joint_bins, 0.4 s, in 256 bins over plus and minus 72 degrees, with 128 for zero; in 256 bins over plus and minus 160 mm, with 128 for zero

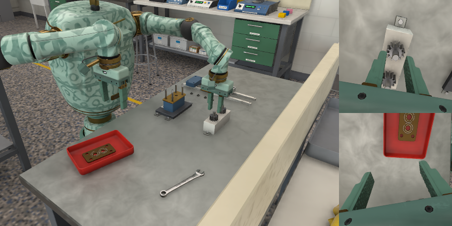R joints 122 53 -99 112 -112 114 -72, 451 -244 211, 0 0 -100, -100 -4 0, 74. L joints 103 8 -102 49 132 -101 -17, 631 97 99, 0 0 -100, -100 -4 0, 29. Torso joints 289. Base. Camera 1075 -732 629, -54 67 -51, 78 63 0

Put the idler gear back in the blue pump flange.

127 128 128 128 128 127 128 171 126 127 124 126 127 134 124 67 130 128 128 128
